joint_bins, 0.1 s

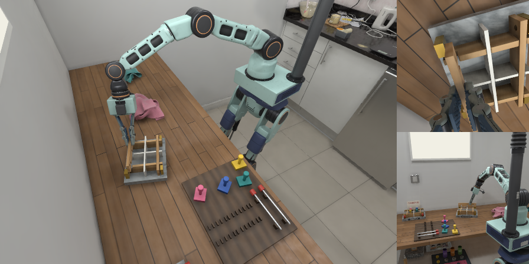R joints 16 63 7 52 18 60 -83, 730 -55 114, 18 34 -92, -88 47 0, 9. Torso joints 403. Camera 855 566 765, -42 -55 -72, -80 60 2

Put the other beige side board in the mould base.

128 129 128 128 128 126 127 0 128
